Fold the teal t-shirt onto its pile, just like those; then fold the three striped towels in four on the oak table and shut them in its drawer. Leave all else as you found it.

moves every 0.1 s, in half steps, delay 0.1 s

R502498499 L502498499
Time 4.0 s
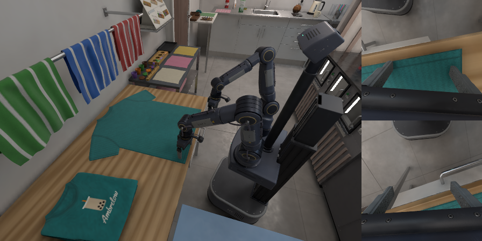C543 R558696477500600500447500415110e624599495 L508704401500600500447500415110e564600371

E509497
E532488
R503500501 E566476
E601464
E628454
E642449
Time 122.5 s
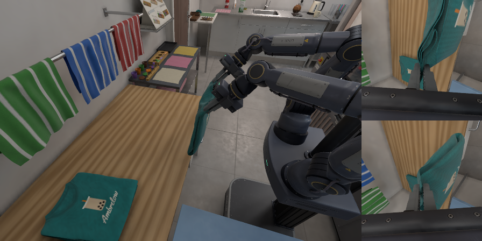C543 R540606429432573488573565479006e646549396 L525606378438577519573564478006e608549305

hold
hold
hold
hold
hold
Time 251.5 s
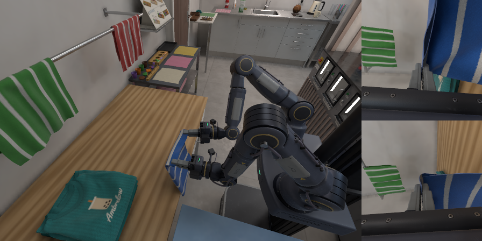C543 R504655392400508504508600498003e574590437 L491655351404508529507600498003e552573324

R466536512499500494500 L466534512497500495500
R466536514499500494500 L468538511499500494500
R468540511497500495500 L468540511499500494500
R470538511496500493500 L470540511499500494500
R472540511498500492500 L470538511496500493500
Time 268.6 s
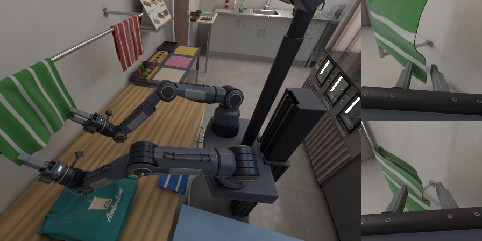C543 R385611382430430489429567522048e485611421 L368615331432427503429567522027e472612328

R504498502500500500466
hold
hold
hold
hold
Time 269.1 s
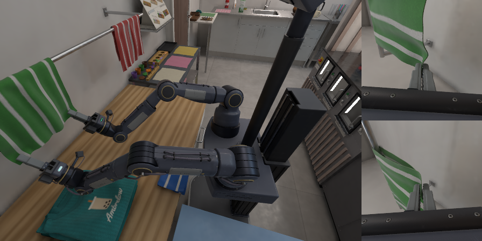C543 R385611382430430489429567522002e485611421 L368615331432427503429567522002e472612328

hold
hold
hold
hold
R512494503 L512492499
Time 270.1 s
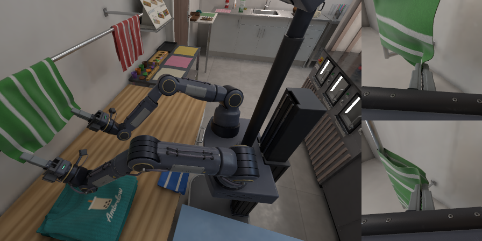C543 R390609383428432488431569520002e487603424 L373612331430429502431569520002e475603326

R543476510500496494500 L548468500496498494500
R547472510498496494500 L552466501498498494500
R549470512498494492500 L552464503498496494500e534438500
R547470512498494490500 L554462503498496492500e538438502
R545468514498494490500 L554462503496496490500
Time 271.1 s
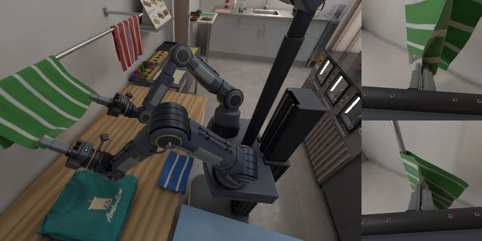C543 R412595389419444483441580512002e502575438 L399595332420440501441580513002e496570323

R545462512498496490500 L554460507497496488500
R543462512499494490500 L552462507498496490500
R541462512498494490500 L551460509498496490500
R537462512497494488500 L549462510498496490500
R535464510498496490500 L544464508498496490500
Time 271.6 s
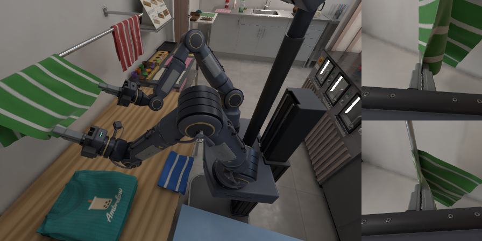C543 R422586393415451480449586509002e515563446 L412585334414449499449585509002e513557320

R531464510499496490500 L543466510498496490500
R528468509500496492500 L537470510498498492500
R524470509498496492500 L532474508498498492500
R522474509498496494500 L528476507498498494500
R518478507500498496500 L524480505498498494500
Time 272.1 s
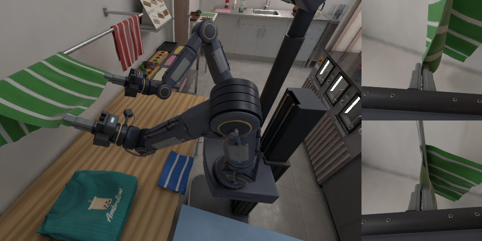C543 R429578395412458477456590506002e528556451 L421577337410456498456589506002e528551315

L514486505
R506496502500500498500 L506494502
R502500500
hold
hold
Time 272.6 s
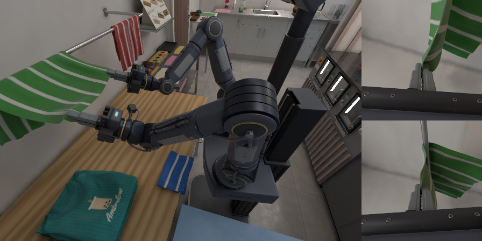C543 R431575396411461476458591505002e533554453 L424575337409458497458591505002e533550314

hold
hold
L504500500
hold
L504498500
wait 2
B498500500
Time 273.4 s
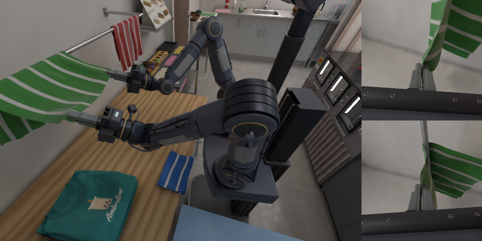C543 R431575396411460476458591505002e533554452 L425575337409458497458591505002e533550313

B490500500
B477500500
B462500500
B450500499
B441500499
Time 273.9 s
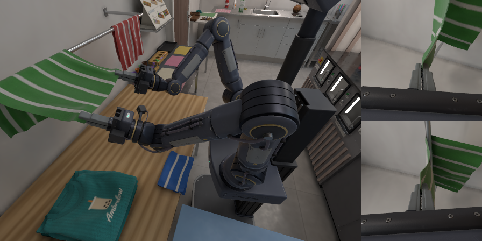C543 R442575395411460476458591505002e542554452 L435575336409458497458591505002e542550312

B437501499
B436501500
B441500500
B447500500
B460500499
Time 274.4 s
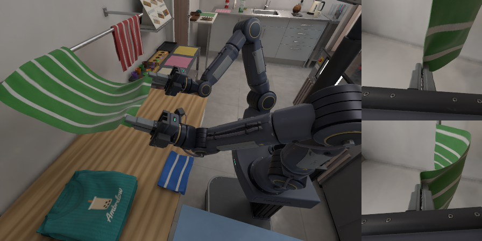C543 R474575391411460476458591505002e572554448 L467575332409458497458591505002e572550309

B473500500
B487499500
B493494496
B490483489
B481469481
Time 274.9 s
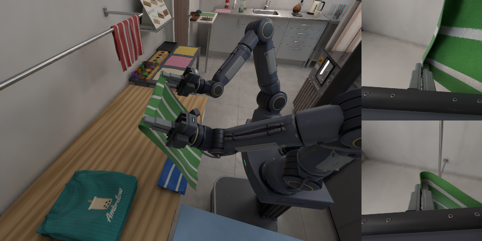C543 R483576392411461477458591506002e585554447 L476575333409458498458591505002e584550308

B473458474
B468451469
B466448467
B466448467
B468451469
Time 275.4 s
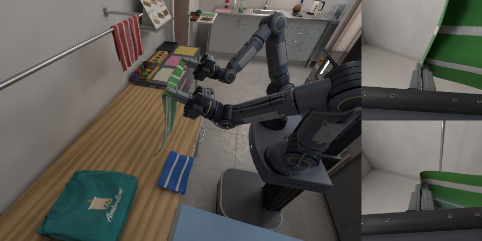C543 R504575427409460486459591510002e608554469 L491575370410458507459591509002e595550331

B474459474
B480468480
B488482488
hold
hold
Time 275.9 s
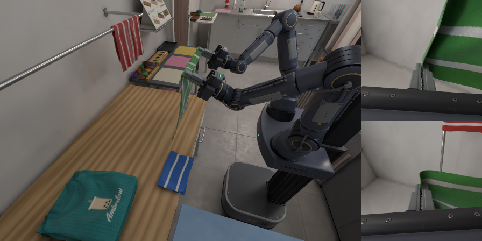C543 R521575452409460492460591513002e630554488 L504575395410458514459591512002e606550351

hold
hold
hold
hold
hold
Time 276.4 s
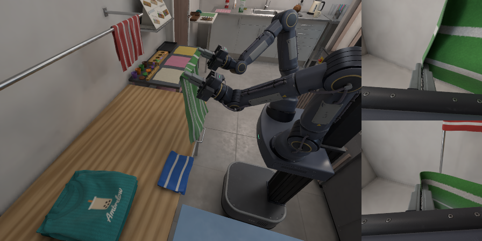C543 R521575450409460492460591513002e630554487 L503575394410458513459591512002e606550351

hold
hold
hold
hold
hold
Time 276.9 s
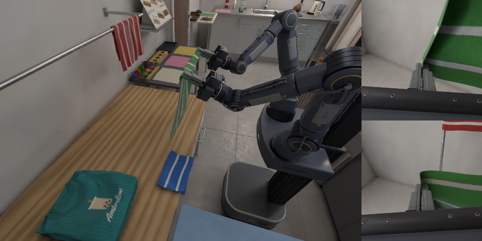C543 R521575450408460492460591513002e630554488 L503575394410458513459591512002e606550351

hold
hold
hold
hold
hold
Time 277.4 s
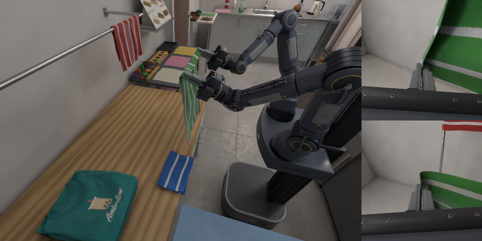C543 R521575450408460492460591513002e630554487 L503575394410458513459591512002e606550351

hold
hold
hold
hold
hold
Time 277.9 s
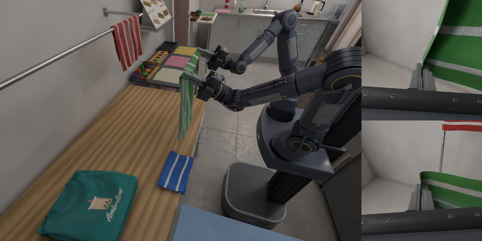C543 R521575450408460492460591513002e630554487 L503575394410458513459591512002e606550351

hold
hold
hold
hold
hold
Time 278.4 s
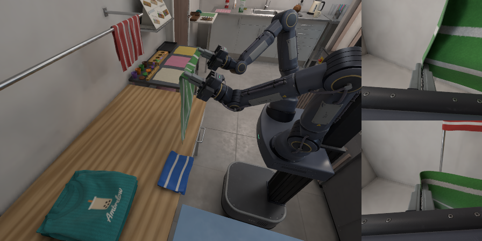C543 R521575450408460492460591513002e630554487 L503575394410458513459591512002e606550351

hold
hold
hold
hold
hold
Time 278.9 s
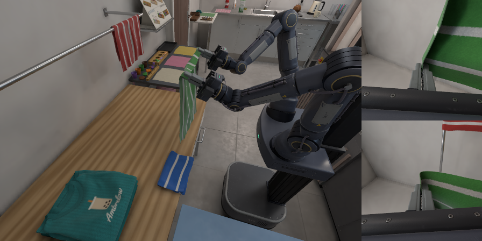C543 R521575450408460492460591513002e630554487 L503575394410458513459591512002e606550351

hold
hold
hold
hold
hold
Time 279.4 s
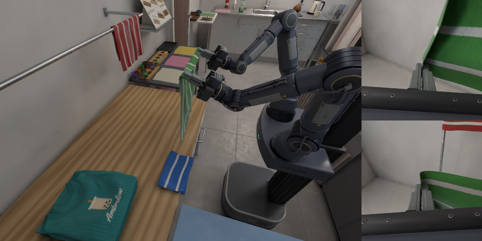C543 R521575450408460492460591513002e630554487 L503575394410458513459591512002e606550351

hold
hold
hold
hold
hold
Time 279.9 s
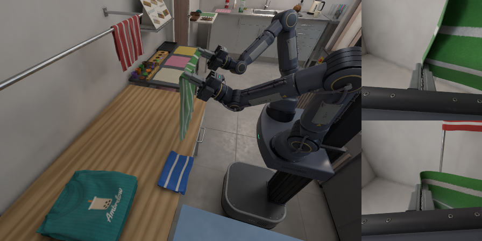C543 R521575450408460492460591513002e630554487 L503575394410458513459591512002e606550351

hold
hold
hold
R503500503 L503500503
R504502507 L504502507
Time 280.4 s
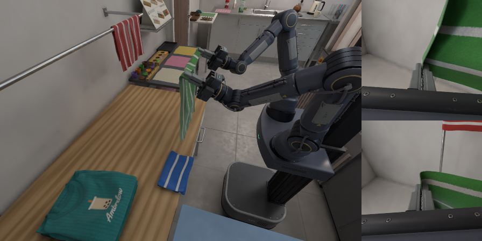C543 R521575450408460492460591513002e630554487 L503575394410458513459591512002e606550351

R505508513 L507506513
R508512519498502500500 L508510517500502500500
R510514524 L507514523
R509516529500502498500 L508518527498502499500
R510520533500504498500 L510522533498502499500
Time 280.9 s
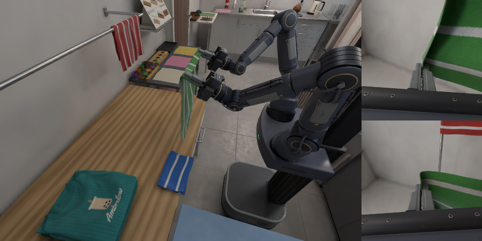C543 R522578455408460493460591512002e631555489 L504578398410458514460591512002e604550353

R511522537498504499500 L510522535498504499500
R511524538 L511524537
R511524538498502500500 L511524537498504499500
R511524538498504500500 L511524538
R511524538498504499500 L511524538
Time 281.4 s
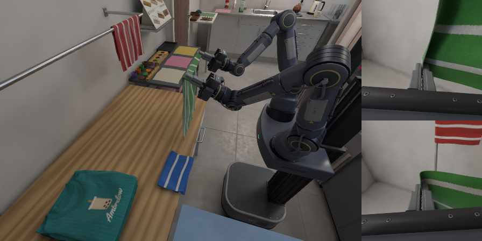C543 R523584464408461496461591512002e631555491 L506584407410460518461591512002e599551358

R511524538498504499500 L511524538500504500500
R511522537 L510524535498504499500
R510520533498504499500 L510520533
R509520531 L509518529498502499500
R508516527 L508516525
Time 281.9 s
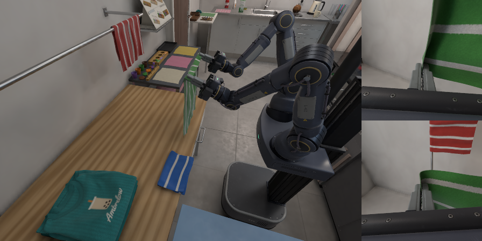C543 R525590474407462500462592511002e631557494 L508590417410461520462592511002e594553365

R507514521500502500500 L507514519500502500500
R506508515 L506510515500502500500
R504504507 L504504509
R503500503
hold
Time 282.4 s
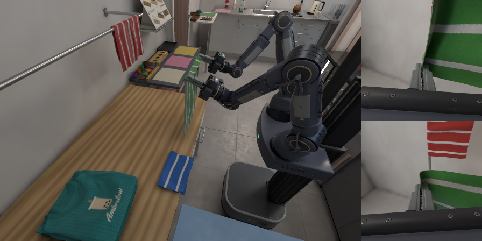C543 R526593478407462501462592512002e630558495 L508593421411461522463592511002e591555369

hold
hold
hold
hold
L501500498
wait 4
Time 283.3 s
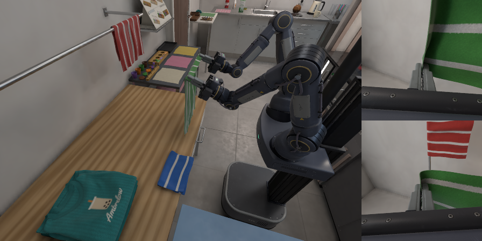C543 R526593478407462501463592512002e630558495 L508593421411461522463592511002e591555369

R498510500 L498508500
R492520502500500498500 L494518501500500498500
R487528505 L488528503
R485530506500500498500 L484530504500500498500
R483534506500500498500 L483534506500500498500
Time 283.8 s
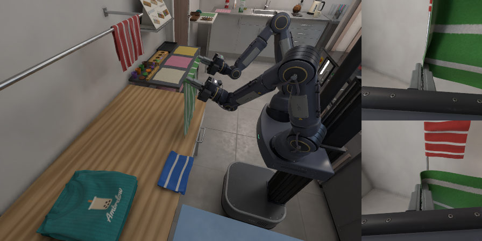C543 R525596479407463501463592511002e627559496 L507596421410462522463592511002e588556371

R481536507499500496500 L479536507499500496500
R477536507 L477538507
R473536508499500496500 L473536508499500496500
R467538510 L468538512e472526529
R464538513499500496500 L464538513499500496500
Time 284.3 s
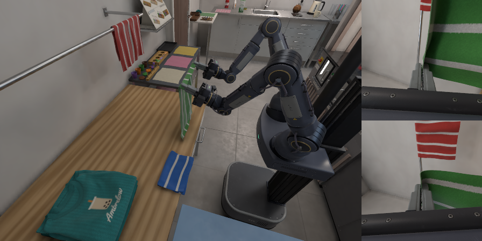C543 R519605481406465501465593511002e618565497 L501605423409464522465593511002e581562376

R460538514497500497500 L460538514499500496500
R458538514497500495500 L456538512499500494500
R454538515e463538511 L454538515
R451538518499500496500 L452538515499500496500
R451540518499500494500 L450540516497500495500
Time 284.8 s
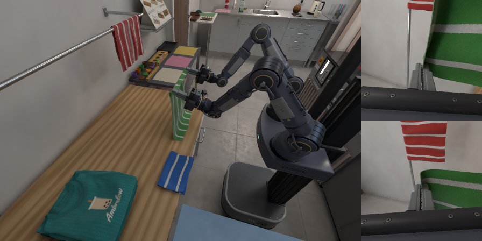C543 R507616484405468502468594509002e608573498 L489616426408467522469594510002e573570382

R450542516499500494500 L450540516497500495500
R454542515499500494500 L452542515499500494500
R454544515498500492500 L453544517498500492500
R453546517498500492500 L453546517498500492500
R452546515498500492500 L454546515498500492500
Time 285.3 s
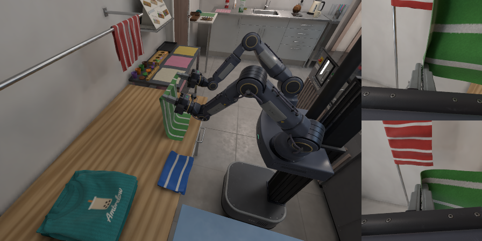C543 R495626488404472502472596508002e599583499 L477626430407471522472596509002e565580387

R452548515498500492500 L454548515498502492500
R454546515 L454546515497502495500e478548522
R457546516499502494500 L454546515497500495500
R457546516496502493500 L457546516498500492500
R458544514496500493500 L458546514498500492500
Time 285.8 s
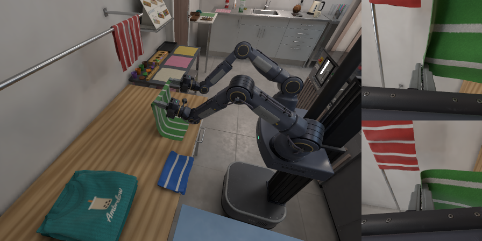C543 R482638492403477502478597507002e591595498 L464638434406477524478597507002e559592391

R458544514498500492500 L460544512498500492500
R460542514498500490500 L460542514496500493500
R464540513498500490500 L462538513498500492500
R466538512496500493500 L465538510498500492500
R468536512497500495500 L467538510498500492500
